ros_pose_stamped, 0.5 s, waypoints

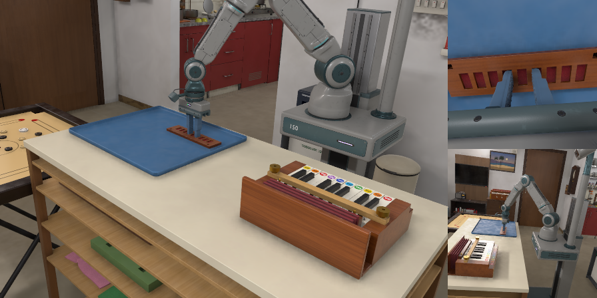R 428 -313 21, 0 0 -100, -3 -100 0, 26. Base. Camera 1399 657 551, -70 -60 -39, -66 75 4
pose: {position: {x: 0.4279, y: -0.3129, z: 0.0212}, orientation: {x: -1.000, y: 0.015, z: 0.000, w: 0.001}}
gripper: {position: 0.0259}
base: {forward: 0.0000, left: 0.0000, turn_left: 0.000}

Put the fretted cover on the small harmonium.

pose: {position: {x: 0.4453, y: -0.2618, z: 0.0698}, orientation: {x: -1.000, y: 0.015, z: 0.000, w: 0.000}}
gripper: {position: 0.0002}
base: {forward: -0.0001, left: 0.0000, turn_left: 0.000}
